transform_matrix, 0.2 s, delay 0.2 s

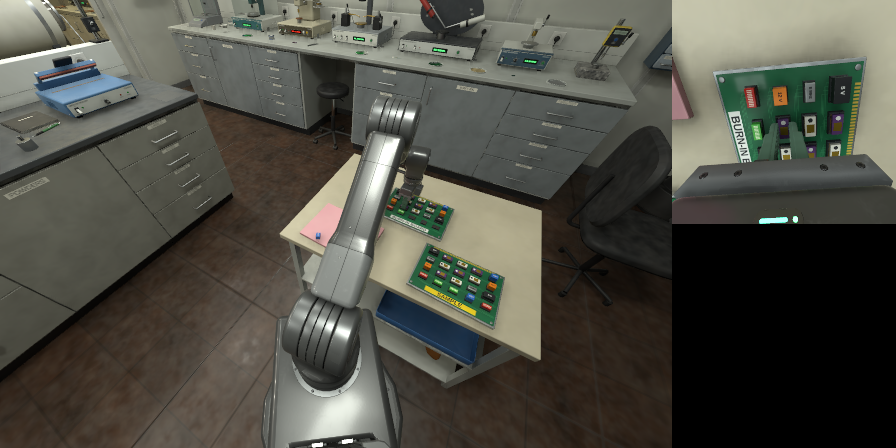R 610 -362 37, 0 0 -100, 79 -61 0, 14. Base. Camera -91 -8 737, 66 -6 -75, -9 -100 0
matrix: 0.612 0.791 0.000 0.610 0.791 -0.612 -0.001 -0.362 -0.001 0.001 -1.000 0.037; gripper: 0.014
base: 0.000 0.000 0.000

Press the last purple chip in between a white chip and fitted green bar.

matrix: 0.612 0.791 0.004 0.609 0.791 -0.612 -0.003 -0.361 0.000 0.005 -1.000 0.020; gripper: 0.000
